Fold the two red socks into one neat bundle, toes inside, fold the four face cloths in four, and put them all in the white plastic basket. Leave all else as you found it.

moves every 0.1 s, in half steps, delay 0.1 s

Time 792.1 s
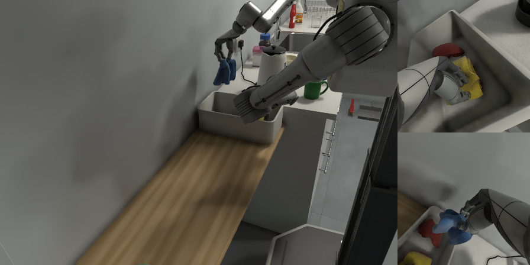C533 R522621588500600500409501541008t516537635i525561635m507561635r489555632e616550628 L563691566524597502587479455020t515468634i525431635m506431634r489431630e536619473

Rt503524491 L505498496498500495500e495494502
Rt503524491 L506498494498500495500
Rt503524491 L507498495498500492500
Rt503524491 L509498496496500491500
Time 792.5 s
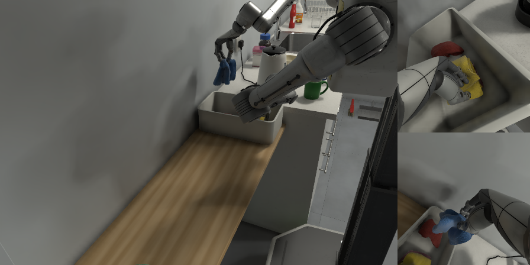C533 R521621588500600500409501541008t516537635i525561635m507561635r489555632e616550628 L564690565528596501586475455020t515468634i526432636m507432635r489431631e535619473

Rt503524491 L510496494498500492500i499500499r499500500
Rt503524491 L510498494498500492500
Rt503524491 L510498494497500494500
Rt503524491 L509498496497500494500
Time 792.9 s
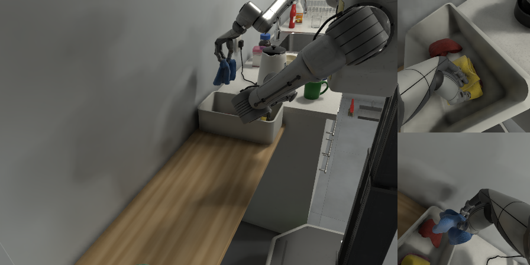C533 R522621588500600500409501541008t516537635i525561635m507561635r489555632e616550628 L566690564533594499584470456020t515468634i525432635m506432635r489431631e535619473

Rt503524491 L509498496497500494500
Rt503524491 L507500495
Rt503524491 L507500495497500496500
Rt503524491 Li500499500r500499500
